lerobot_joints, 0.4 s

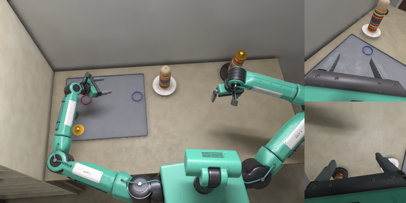R joints 121 52 -95 119 -63 98 -111, 451 -217 1071, 0 0 -100, 0 100 0, 110. L joints 73 64 -70 79 130 -62 115, 690 380 924, 33 -75 -57, -92 -40 0, 84. Torso joints 525. Base. Camera -56 220 2281, 41 -6 -91, -15 -99 0
{"right_j1.pos": 121.2, "right_j2.pos": 51.6, "right_j3.pos": -94.6, "right_j4.pos": 119.0, "right_j5.pos": -63.4, "right_j6.pos": 97.9, "right_j7.pos": -111.5, "right_grip.pos": 100, "left_j1.pos": 72.6, "left_j2.pos": 64.2, "left_j3.pos": -70.4, "left_j4.pos": 79.1, "left_j5.pos": 129.7, "left_j6.pos": -61.9, "left_j7.pos": 115.0, "left_grip.pos": 76, "t1.pos": 525.2, "forward.pos": 0.0, "left.pos": 0.0, "turn_left.pos": 0.0}

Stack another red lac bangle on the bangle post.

{"right_j1.pos": 121.2, "right_j2.pos": 51.6, "right_j3.pos": -94.6, "right_j4.pos": 118.9, "right_j5.pos": -63.4, "right_j6.pos": 98.0, "right_j7.pos": -111.5, "right_grip.pos": 100, "left_j1.pos": 65.9, "left_j2.pos": 69.2, "left_j3.pos": -68.0, "left_j4.pos": 73.5, "left_j5.pos": 132.5, "left_j6.pos": -59.7, "left_j7.pos": 109.4, "left_grip.pos": 76, "t1.pos": 525.1, "forward.pos": -0.1, "left.pos": -0.1, "turn_left.pos": 0.0}
